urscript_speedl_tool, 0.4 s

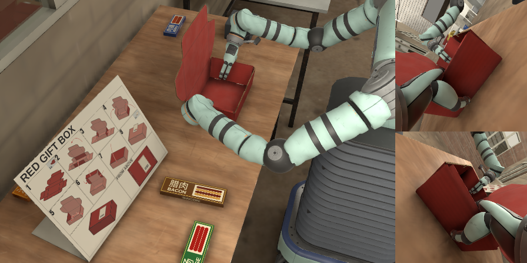R 105 1005 1273, -23 97 -3, -32 -10 -94, 24, tips 13 24 104, 18 61 105, 3 60 105. L 23 1013 1045, -12 96 24, -35 18 -92, 8, tips 13 -28 103, 17 -49 104, 3 -49 104. Base. Camera 1033, 0 72 70, 100 0 0

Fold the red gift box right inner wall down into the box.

speedl(in_tool([-0.001, -0.011, -0.003, -0.24, 0.00, -0.01]), a=5) # right
rq_move(246) # right
set_thumb([0.000, 0.012, -0.005]) # right
set_index([0.000, -0.015, -0.006]) # right
set_middle([0.002, -0.012, -0.005]) # right
speedl(in_tool([0.000, 0.001, 0.000, 0.00, 0.00, 0.00]), a=5) # left
rq_move(253) # left
set_thumb([0.000, 0.000, 0.000]) # left
set_index([0.000, 0.000, 0.000]) # left
set_middle([0.000, 0.000, 0.000]) # left
set_base([0.000, 0.000, 0.000])
